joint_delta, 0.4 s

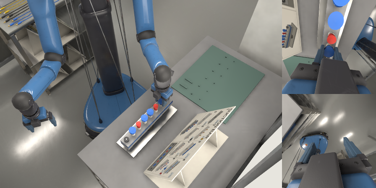R joints 24 9 105 0 -113 -24, 444 -378 145, 0 0 -100, 0 -100 0, 94. L joints -3 7 104 0 -111 -55, 469 195 127, 0 0 -100, -85 -53 0, 32. Torso joints 743. Base. Camera 1078 -38 1207, -53 12 -84, 27 96 -4

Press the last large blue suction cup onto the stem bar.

R499502497499500501500 L500499485500514500469 B500500500
